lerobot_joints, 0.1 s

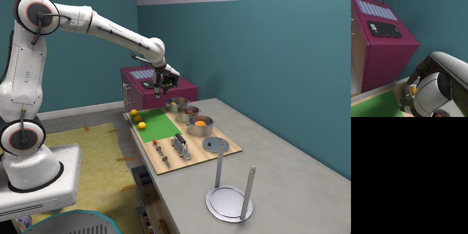R joints -22 14 100 26 42 -57, 601 331 112, -7 12 -99, 70 71 4, 25, tips 21 34 177, 22 99 178, 9 62 105, -14 57 93, -31 56 84. Torso joints 374. Base. Camera 348 -704 508, 27 85 -45, 95 -30 0
{"j1.pos": -21.5, "j2.pos": 14.5, "j3.pos": 100.2, "j4.pos": 26.1, "j5.pos": 42.2, "j6.pos": -57.3, "grip.pos": 19, "thumb_x.pos": 21.1, "thumb_y.pos": 33.8, "thumb_z.pos": 176.7, "index_x.pos": 21.5, "index_y.pos": 99.1, "index_z.pos": 178.0, "middle_x.pos": 9.0, "middle_y.pos": 61.9, "middle_z.pos": 104.9, "ring_x.pos": -14.2, "ring_y.pos": 57.3, "ring_z.pos": 93.3, "little_x.pos": -30.7, "little_y.pos": 55.8, "little_z.pos": 84.1, "t1.pos": 373.8, "forward.pos": 0.0, "left.pos": 0.0, "turn_left.pos": 0.0}

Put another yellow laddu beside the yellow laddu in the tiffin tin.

{"j1.pos": -27.8, "j2.pos": 6.4, "j3.pos": 110.0, "j4.pos": 12.9, "j5.pos": 32.0, "j6.pos": -39.8, "grip.pos": 19, "thumb_x.pos": 21.3, "thumb_y.pos": 33.4, "thumb_z.pos": 176.8, "index_x.pos": 20.8, "index_y.pos": 99.3, "index_z.pos": 178.5, "middle_x.pos": 9.1, "middle_y.pos": 62.0, "middle_z.pos": 104.5, "ring_x.pos": -14.2, "ring_y.pos": 57.3, "ring_z.pos": 92.9, "little_x.pos": -30.1, "little_y.pos": 56.0, "little_z.pos": 83.7, "t1.pos": 373.8, "forward.pos": 0.0, "left.pos": 0.0, "turn_left.pos": 0.0}
